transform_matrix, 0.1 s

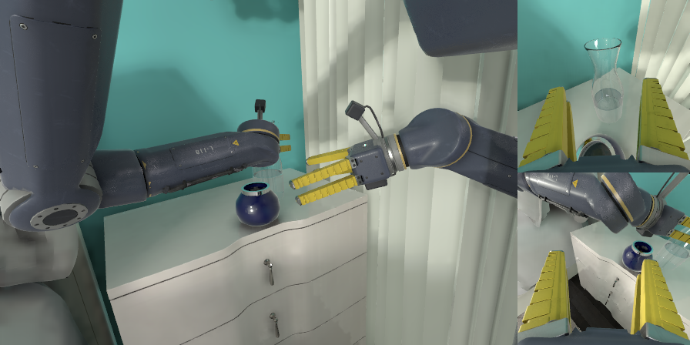R 417 166 177, 29 91 -31, 95 -31 0, 110. L 688 254 195, 98 2 -21, 3 -100 1, 110. Camera -109 201 359, 95 9 -29, 6 -99 -10
right matrix: 0.090 0.952 0.292 0.417 0.292 -0.306 0.906 0.166 0.952 0.003 -0.305 0.177; gripper: 0.110
left matrix: 0.213 0.027 0.977 0.688 0.017 -1.000 0.024 0.254 0.977 0.011 -0.214 0.195; gripper: 0.110

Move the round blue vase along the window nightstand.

right matrix: 0.090 0.952 0.292 0.417 0.292 -0.306 0.906 0.166 0.952 0.004 -0.305 0.177
left matrix: 0.368 0.038 0.929 0.671 0.021 -0.999 0.032 0.258 0.929 0.008 -0.369 0.190
